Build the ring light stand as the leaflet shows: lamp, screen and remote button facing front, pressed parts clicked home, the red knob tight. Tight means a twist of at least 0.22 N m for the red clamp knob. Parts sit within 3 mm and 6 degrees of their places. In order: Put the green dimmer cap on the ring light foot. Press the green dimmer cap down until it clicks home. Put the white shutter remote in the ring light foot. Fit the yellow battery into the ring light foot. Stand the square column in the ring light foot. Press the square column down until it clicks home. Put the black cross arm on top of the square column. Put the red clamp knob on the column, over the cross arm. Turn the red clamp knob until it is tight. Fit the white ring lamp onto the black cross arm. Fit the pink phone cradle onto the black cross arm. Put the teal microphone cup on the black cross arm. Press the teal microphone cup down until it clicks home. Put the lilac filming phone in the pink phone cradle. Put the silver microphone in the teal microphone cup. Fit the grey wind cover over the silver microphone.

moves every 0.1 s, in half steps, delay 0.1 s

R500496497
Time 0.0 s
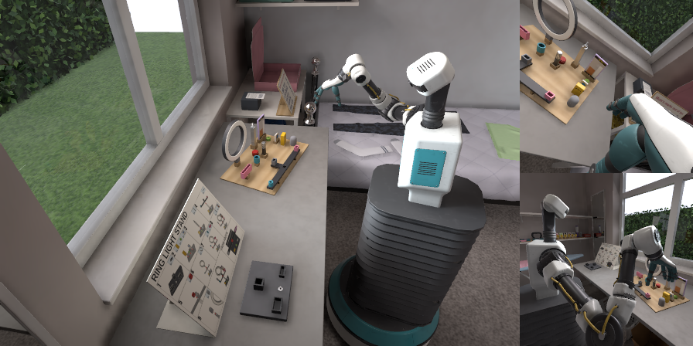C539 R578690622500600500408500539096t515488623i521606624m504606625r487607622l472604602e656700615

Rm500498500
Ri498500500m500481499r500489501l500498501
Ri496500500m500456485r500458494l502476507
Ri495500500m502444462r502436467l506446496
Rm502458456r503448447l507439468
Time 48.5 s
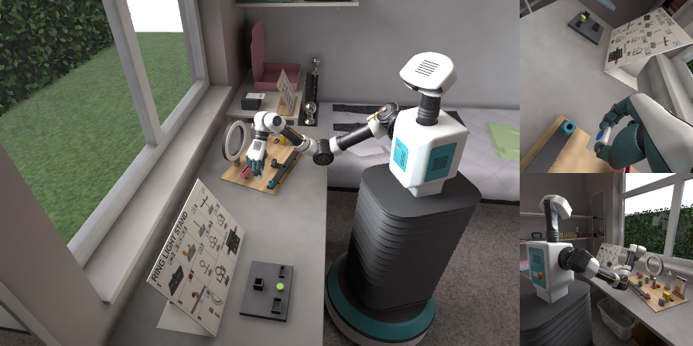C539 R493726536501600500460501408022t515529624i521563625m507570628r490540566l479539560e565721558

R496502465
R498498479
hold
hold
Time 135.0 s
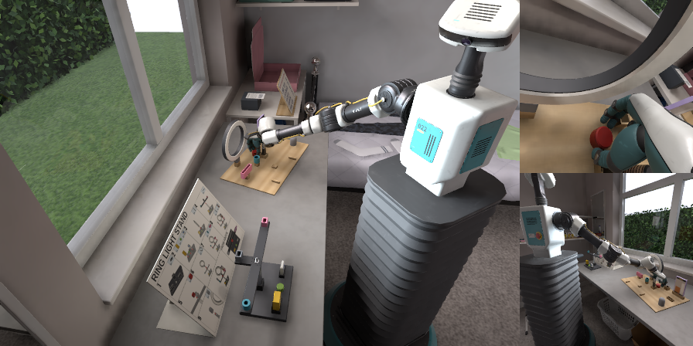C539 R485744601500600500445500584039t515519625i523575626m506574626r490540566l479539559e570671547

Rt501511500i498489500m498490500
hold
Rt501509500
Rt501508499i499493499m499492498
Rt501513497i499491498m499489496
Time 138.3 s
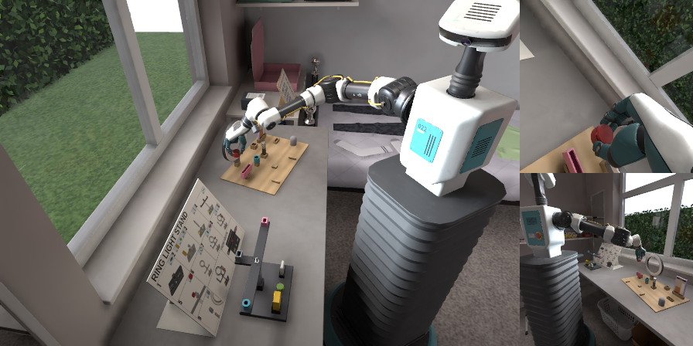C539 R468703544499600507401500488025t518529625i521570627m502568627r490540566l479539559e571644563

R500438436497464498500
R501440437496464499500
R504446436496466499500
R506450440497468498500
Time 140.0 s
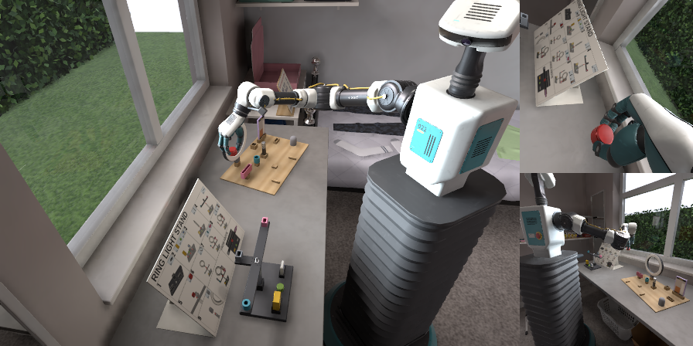C539 R469681516499600501421500439025t518529625i521570627m502568627r490540566l479539559e562650555

hold
hold
R501496498 B499503503
B496512512
B492524524
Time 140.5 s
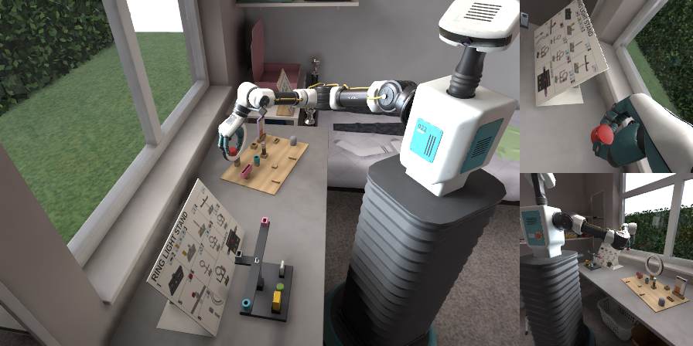C539 R469681515499600501421500438025t518529625i521570627m502568627r490540566l479539559e562650554

B488536535
B485544542
B484549547
B484549548
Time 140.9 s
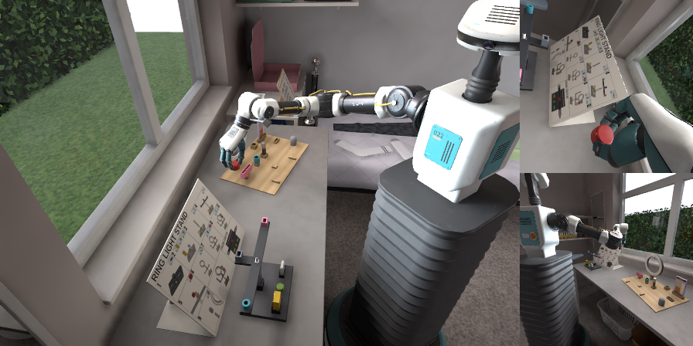C539 R474681488499600501428500431025t518529625i521570627m502568627r490540566l479539559e563650537

B485545545
B486538538
B490528528
B495516516
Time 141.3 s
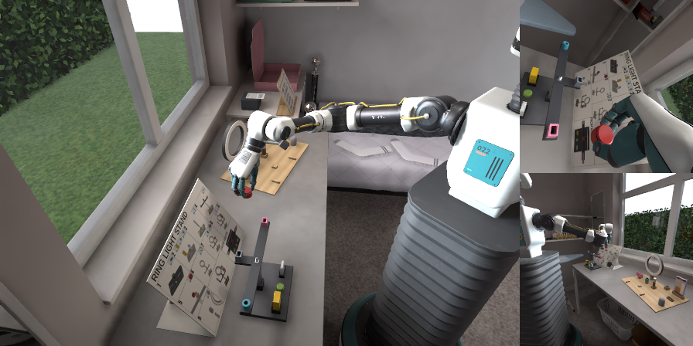C539 R486681452499600501438500422025t518529625i521570627m502568627r490540566l479539559e567651512

hold
hold
hold
hold
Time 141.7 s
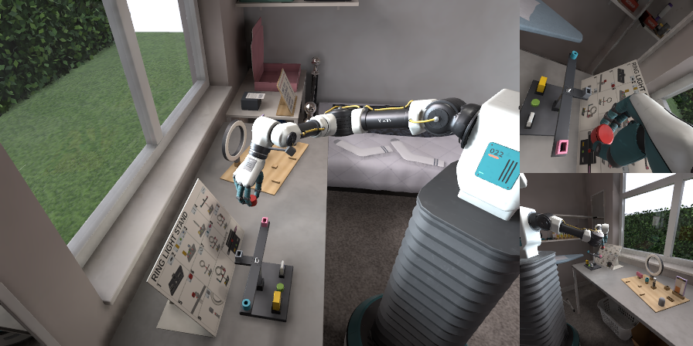C539 R488681446499600501440500420025t518529625i521570627m502568627r490540566l479539559e568650507

hold
hold
hold
hold
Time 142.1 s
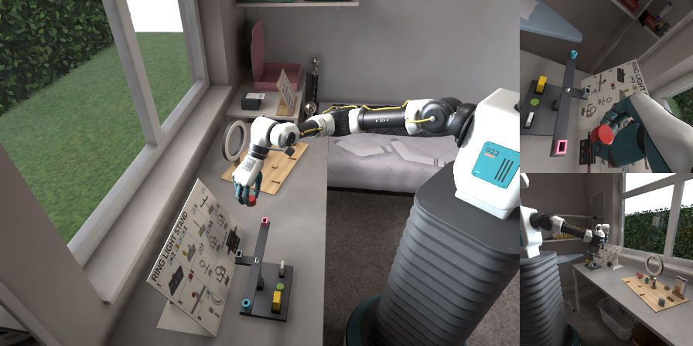C539 R488681446499600501440500420025t518529625i521570627m502568627r490540566l479539559e568650507

hold
hold
R503502485500492500500
R506508467500484500500
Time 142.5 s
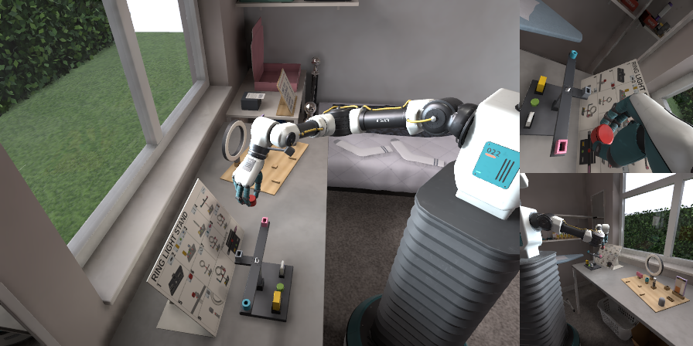C539 R488681446499600501440500420025t518529625i521570627m502568627r490540566l479539559e568650507

R507516453499478502500
R507520443499472502500
R506522433500466500500
R507520426498464499500
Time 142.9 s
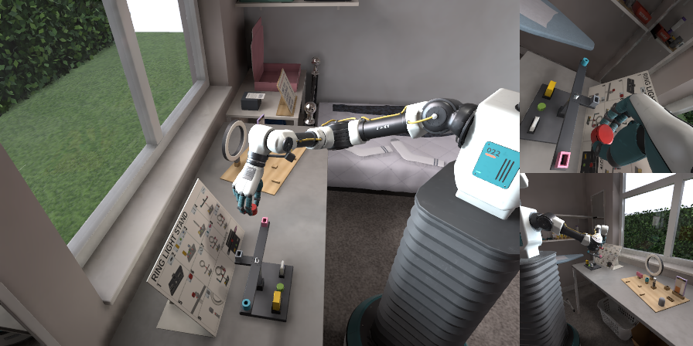C539 R489685437499600500453499412025t518529625i521570627m502568627r490540566l479539559e566661496

R506516423497462500500
R508516424499462502500
R508518427499464502500
R508522434499466502500
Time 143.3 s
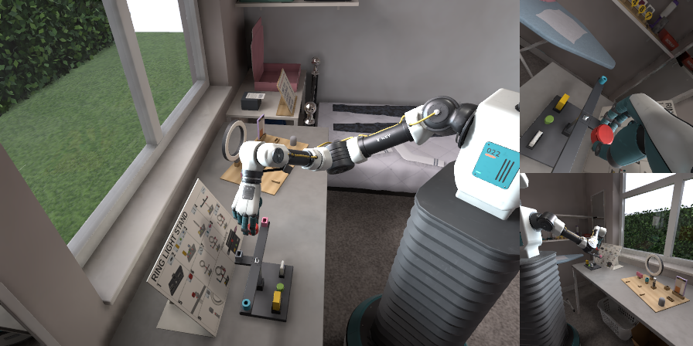C539 R490690421499600498479498402025t518529625i521570627m502568627r490540566l479539559e562668474

R507524449499470502500
R506528465499476502500
R506528482499484502500
R505524494498490499500
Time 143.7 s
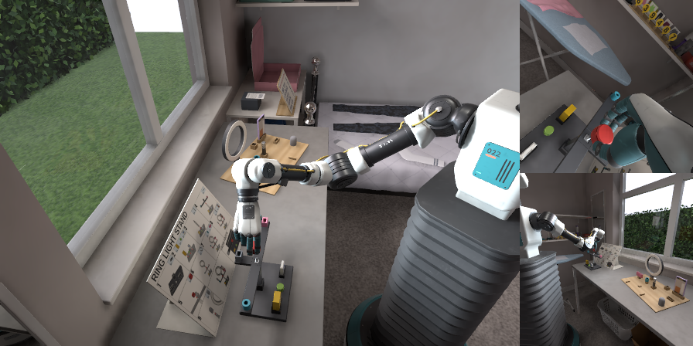C539 R490696409499600497502497400025t518529625i521570627m502568627r490540566l479539559e560668459

R503512500
hold
R503496500500500503500
hold
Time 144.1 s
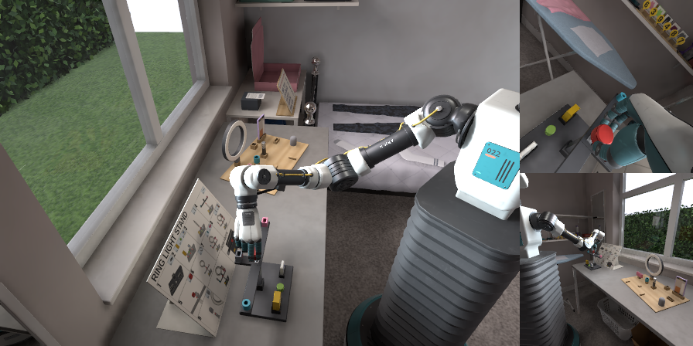C539 R490700408500600496506496400025t518529625i521570627m502568627r490540566l479539559e560668458

R506496499500500500500
hold
R504500501
R507504500
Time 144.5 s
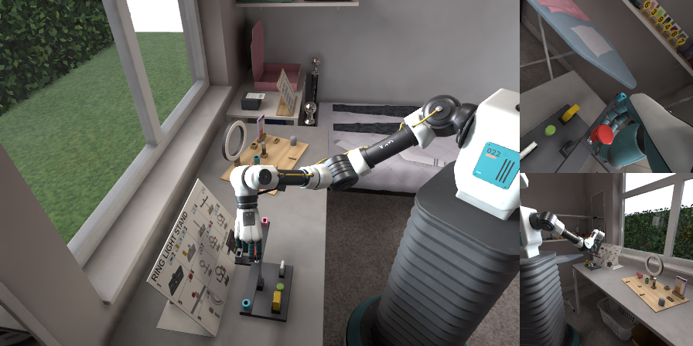C539 R491700408500600496507496400025t518529625i521570627m502568627r490540566l479539559e560668458

R507506500
R506506499
R503506500
R503506500
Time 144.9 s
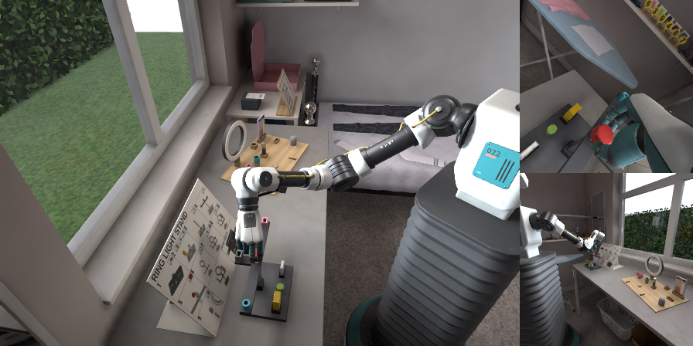C539 R491702408500600496507496400025t518529625i521570627m502568627r490540566l479539559e561669458

R503506500
R503506500
hold
R506498499
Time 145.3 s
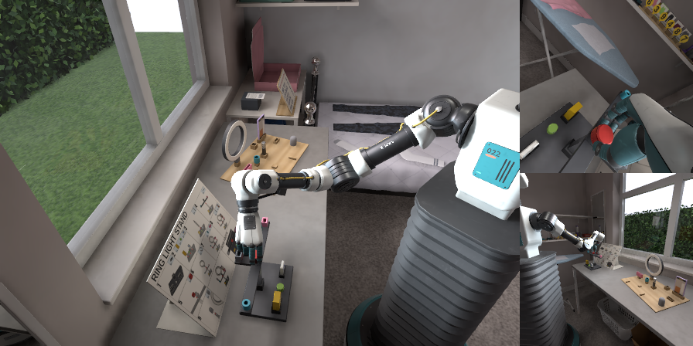C539 R491704408500600496507496400025t518529625i521570627m502568627r490540566l479539559e561669458

hold
R503496500
hold
hold
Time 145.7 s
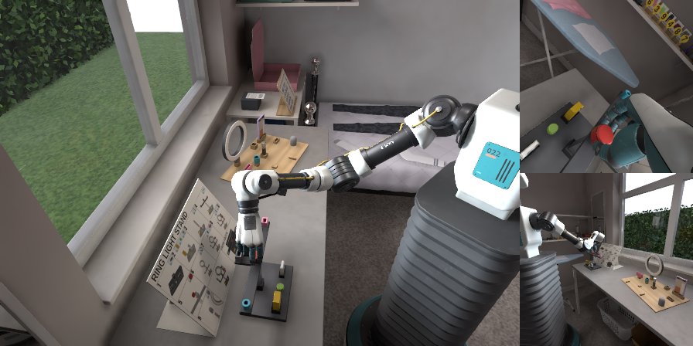C539 R491704408500600496507496400025t518529625i521570627m502568627r490540566l479539559e561670458

hold
hold
R506494499
hold
R504494501
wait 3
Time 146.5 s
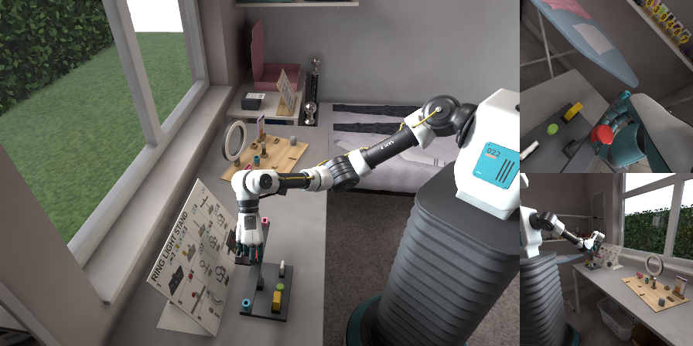C539 R491704408500600496507496400025t518529625i521570627m502568627r490540566l479539559e561670458

R504500498503500500500t498501500i500494499m501494498
R504504495t500499500i500499500m500499500
R503504492504500501500t500498500i500502500m500502500
R502504494506506499500i500503500
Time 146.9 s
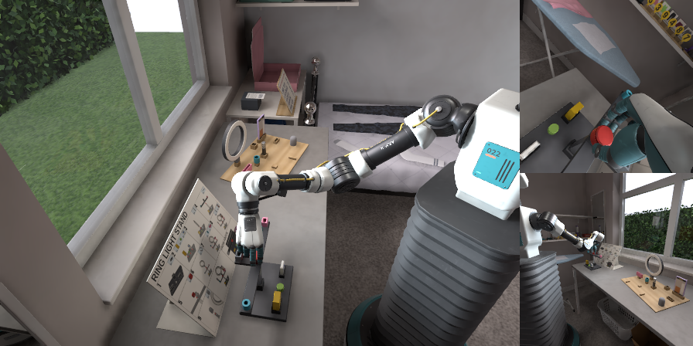C539 R491705408500600498507498400028t517525625i521569627m502568627r490540566l479539559e561670457

R502502497504540498500
R503498500503576500500
R504498501500596500500t501504499
R506496499499602502500
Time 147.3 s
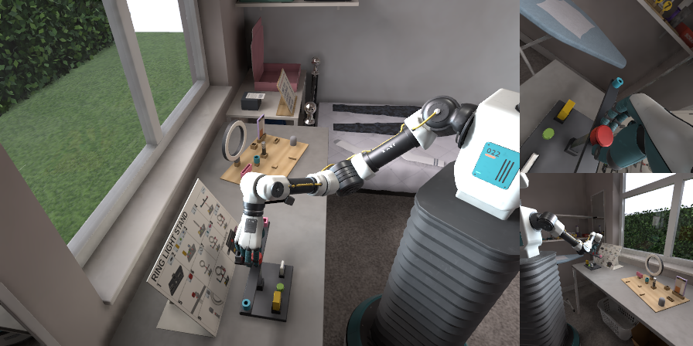C539 R491706408501600501469501405031t517524625i521572627m502570627r490540566l479539559e566675459

R505496496499604502500t501504499
R504496495502608501500
R502496497502606501500
R501496498502606501500
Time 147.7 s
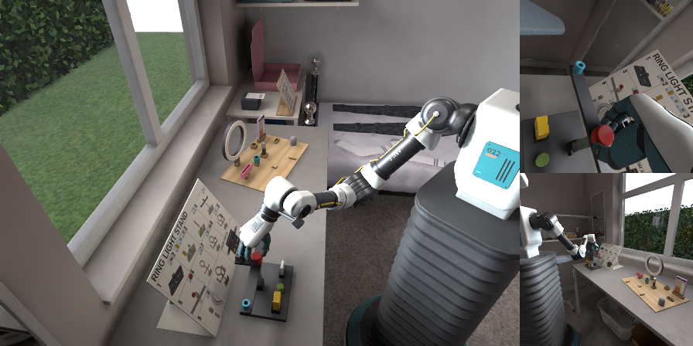C539 R492706407501600500411501454029t517526624i521572627m502570627r490540566l479539559e577686455

R501496498502606501500t501503500m500499500
R501496498502606501500
R503496500502606501500
R503496500503606500500
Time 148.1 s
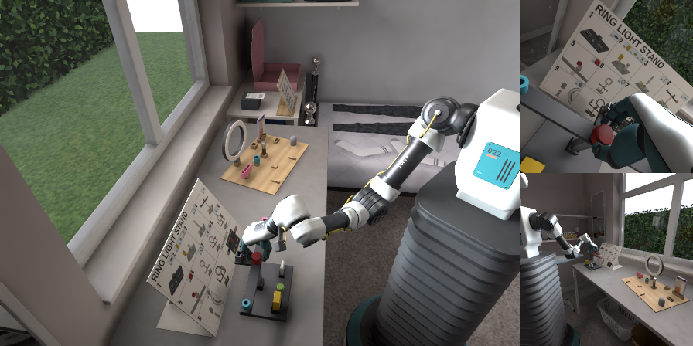C539 R491706407501600499404501529029t517527625i521572627m502570627r490540566l479539559e582686437

R501496498503604500500
R502496501503604500500
R503494502502590501500i499500500
R502494501502570501500
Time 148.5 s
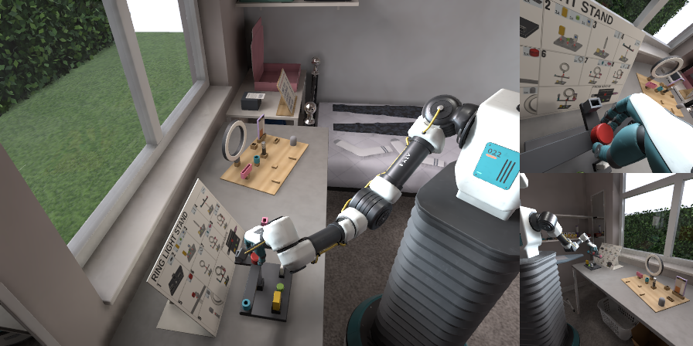C539 R491706407501600500451501587029t517527625i521572627m502570627r490540566l479539559e576674422

R502496501500560500500
R504496501500552500500i500499500
R504494501500532500500t502502499
R503494502
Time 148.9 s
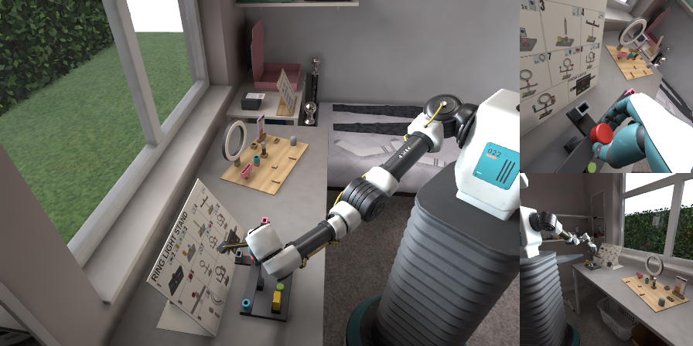C539 R491706407500600500491500600029t517527625i520573627m502569627r490540566l479539559e568658416

R503496502500502500500
hold
hold
R503496500500484500500t501498500i500504500m500504500
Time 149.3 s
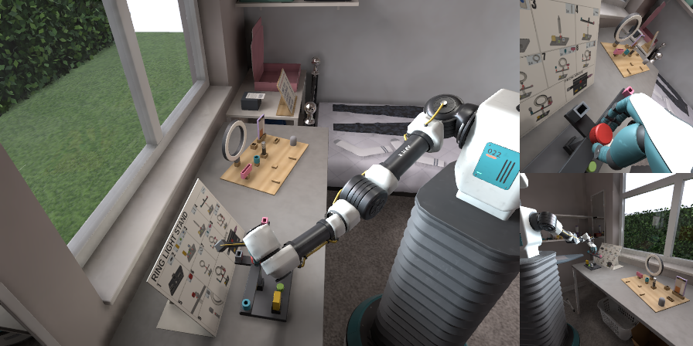C539 R491706407500600500494500600030t518526624i520572627m502569627r490540566l479539559e566655415

R502496501500466500500t500497499i502502499m502503499
R504496501500446500500t499497500i503500499m503502499
R504496501499432502500t497498500i503498499m503500499
R506498499499420502500i502498499m502499499
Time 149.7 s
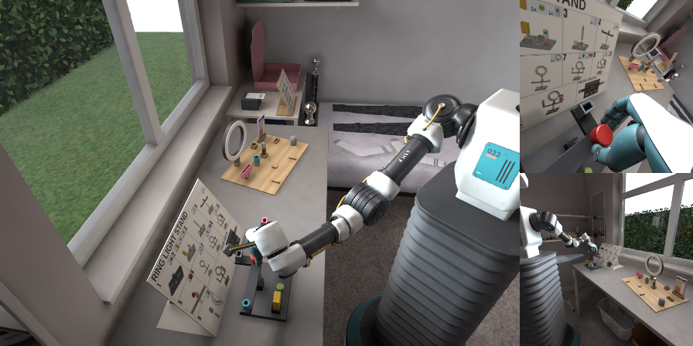C539 R491706407501600500464500593034t518523624i523573626m504572626r490540566l479539559e571665418

R504496501500408500500
R503496500500398500500i500499500m501500500
R503496500500394500500
R503496500499392502500
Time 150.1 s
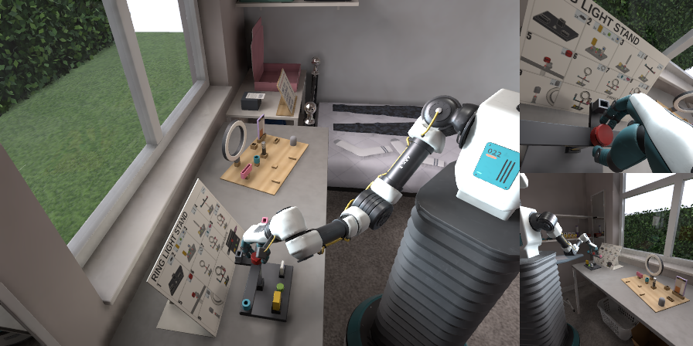C539 R491706407501600500413501548034t515522624i524572625m506571625r490540566l479539559e580681429

R503496500499392502500
R503496500499394502500
R503496500500394500500
R503496500498394499500
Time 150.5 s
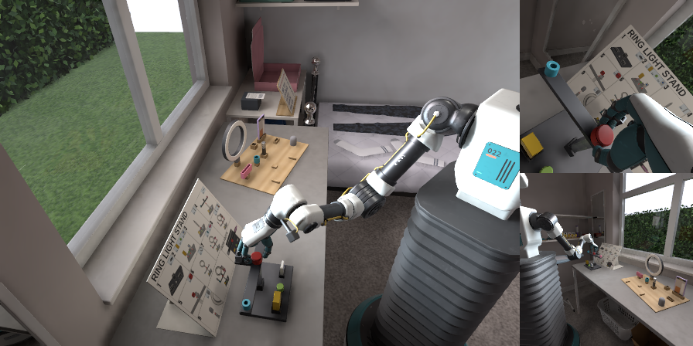C539 R491706407500600501404500471034t515522624i524571626m506572626r490540566l479539559e581688447

R503496500498392499500
R503496500498392499500
R503496500498396499500
R501494498498398499500
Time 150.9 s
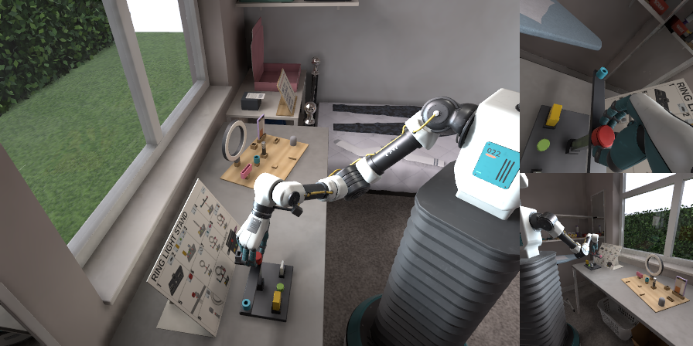C539 R491706407500600501454501411034t515522624i524571626m506572626r490540566l479539559e572681460

R501494498498408499500
R503494500498416499500
R504494501498434499500
R504494498498466499500
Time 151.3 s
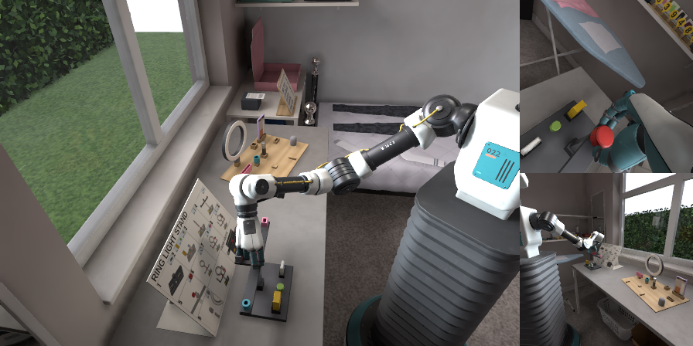C539 R491706407500600500518500402034t516522624i524571626m506572626r490540566l479539559e560668453

R504494501
hold
Rt499501500
hold
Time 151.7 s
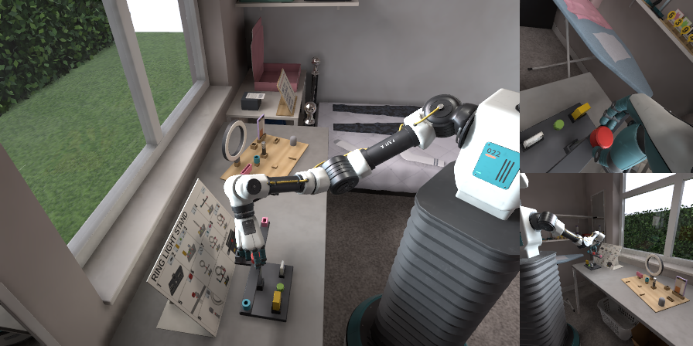C539 R491706407501600500526500403034t515522624i524571626m506572626r490540566l479539559e558664450

Rt500505500i500495500m500495500
Rt501511498i500494499m500494498
Rt502527491i499486496m500487495r500500498l500501498
Rt503535486i498485494m499485493r500500497l501500497
R504496498499504502500t502527491i498489497m499489496l501501497
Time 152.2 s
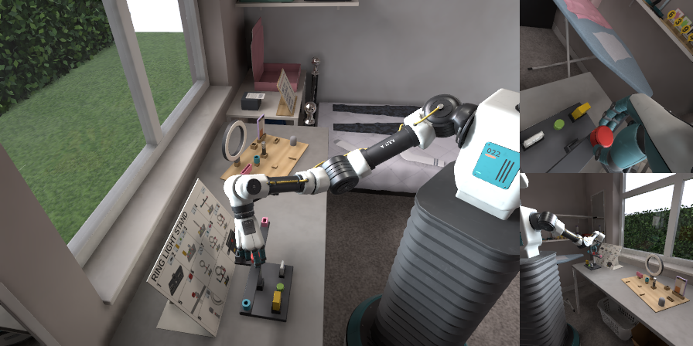C539 R491706408501600500526500403025t515526624i524566625m506567624r490540565l479539558e558664450

R504496498500530503500t503527490m500488495r500500497l501501497
R504494498502560501500t503526491i498489497r500500497
R504496498500580500500t502523492i499490497m500490496l500500498
R504496498500590500500t502519494i499491497m500492497r500500497l500500498
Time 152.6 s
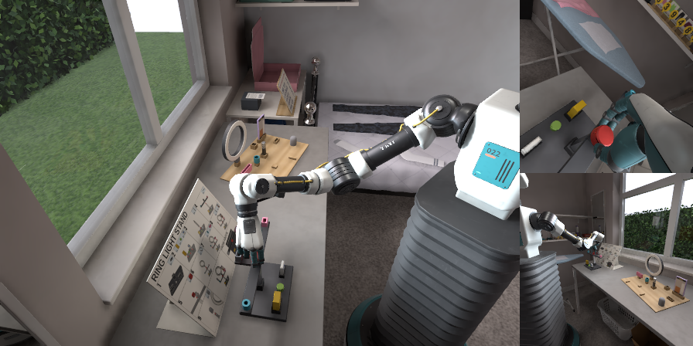C539 R491706408500600501504501400025t515527624i523567625m506568624r490540561l479540555e562670455

R504496498500598500500t501515496i499495498m500494498l500500498
R504496498500604500500t501513496r500501497l500501498
R502496497499610502500i499495499l500501498
R502496497502612501500t502517495i499492498m500491497
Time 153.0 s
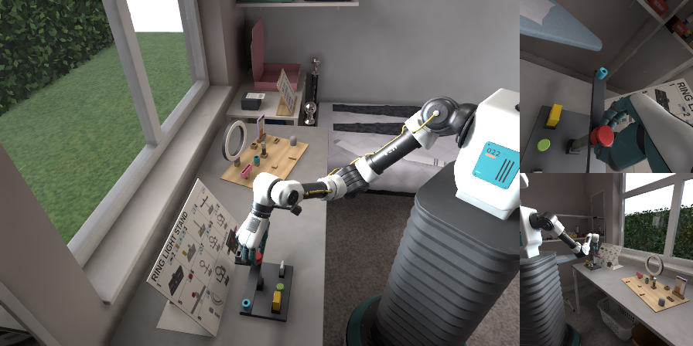C539 R491706407501600500437501422026t514527624i524567624m506569625r490540558l479540553e573682460

R504496498502614501500t504525492i499488497m499488496r500501499l500501499
R503496500502612501500t504530489i498486496m499485494
R503496500503614500500t505531489i498484496m499483494r499501499
R503494500504614498500t505530489m500484494r499501499
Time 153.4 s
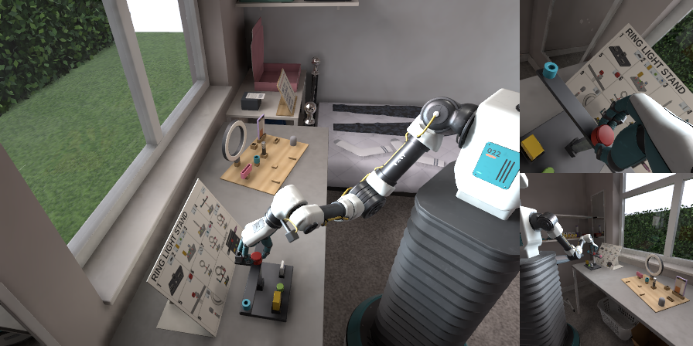C539 R491706407500600499400500493025t514527623i524567625m506568625r490541557l478542551e582688444

R503496500503612500500t504528490i498486496m500485495
R504496501503610500500t503523492i498489496m500489496r500501499
R506496499501606498500t503516496i498493498m500492498r500501499
R506496499501590498500t502510498i498495499m500495499
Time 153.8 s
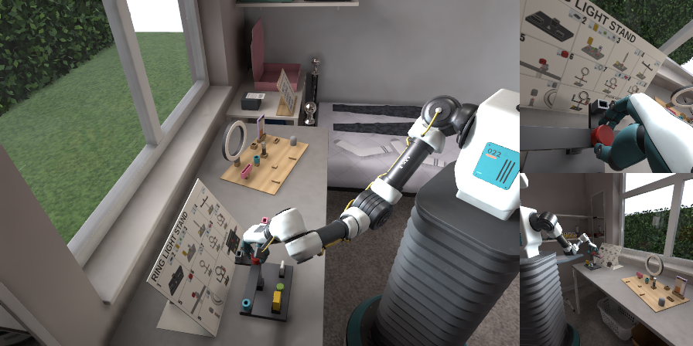C539 R491706407500600499427500569025t515527624i524566625m506568625r490542556l478542551e579679426

R504494501501572498500t502507498i499496499m500496499
R506496499501560498500t501505499i499497499m500497499
R506496499501556498500i499496499m500495499r500500501
R506494499500538500500t501510498i499494499m500493498
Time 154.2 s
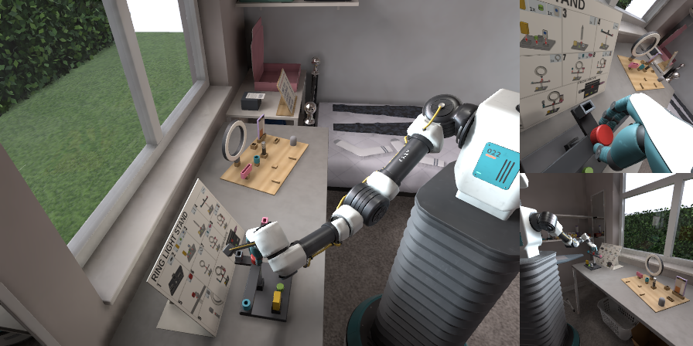C539 R491706407500600500482500598027t516526624i524568625m506569625r490543556l478542551e568658416

Rt501517495i498490497m500490496l500500501
Rt501520494i498488497m500489496
Rt501518494i498489497m500490496
Rt501515496i499491498m500492497r500500499l500500499
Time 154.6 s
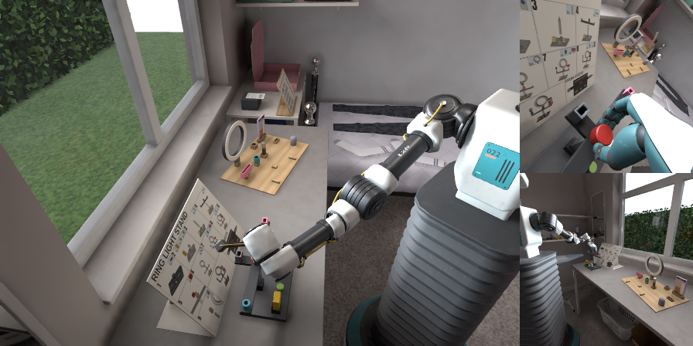C539 R491706407500600500493500600025t516527624i524567625m506568625r490543557l478542552e567655415

R506496499500488500500t500506499i499496499m500497499l500500499
R506496499500470500500t500499500i500501500m500501500r500500499l501500500
R506496499498450499500t499497500i500503500m500503500r500500501l500500501
R504496501498434499500r500500501
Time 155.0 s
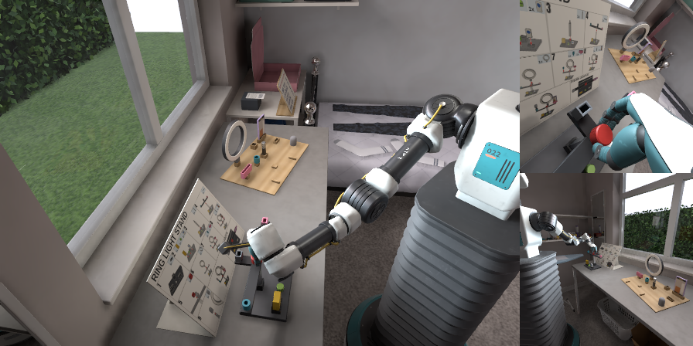C539 R491706407500600500479500598028t517526624i524569625m506569625r490543556l478542551e569660416

R503496500499422502500t499498500
R502496501499410502500
R502496501500400500500
R503496500502394501500m500499500
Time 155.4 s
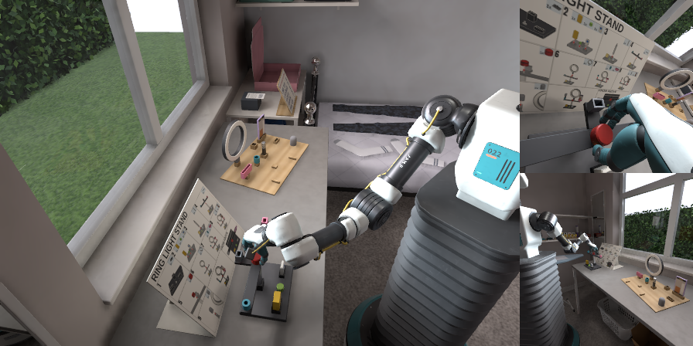C539 R491706407501600499426501568032t516524624i524571625m506571625r490543557l477542552e577677425

R504498501499394502500r500500502l501499502
R503496502499392502500r500498503l501498502
R503496500499394502500l501498502
R503496500500394500500r500500502l500500502
